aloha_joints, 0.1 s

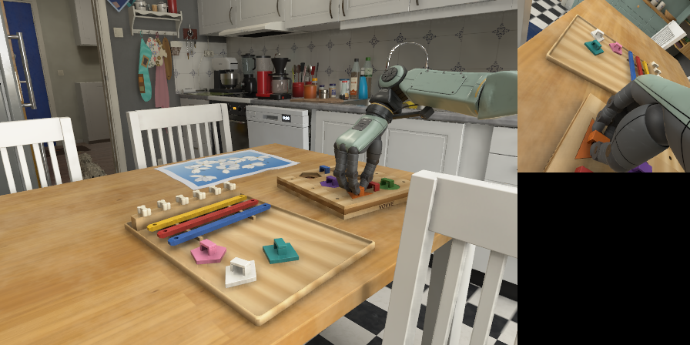R joints 45 4 90 38 -96 -91, 438 -184 55, 2 0 -100, 65 76 1, 12, tips 19 41 148, 31 71 150, 8 72 149, -13 52 68. Torso joints 745. Camera 376 633 321, 34 -90 -28, -94 -35 -2
[0.786, 0.072, 1.571, 0.659, -1.668, -1.596, 0.10, 0.019, 0.041, 0.148, 0.031, 0.071, 0.150, 0.008, 0.072, 0.149, -0.013, 0.052, 0.068, 0.745]

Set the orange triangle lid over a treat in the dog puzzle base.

[0.786, 0.072, 1.572, 0.659, -1.669, -1.596, 0.12, 0.019, 0.040, 0.148, 0.031, 0.072, 0.150, 0.008, 0.073, 0.149, -0.013, 0.051, 0.068, 0.745]
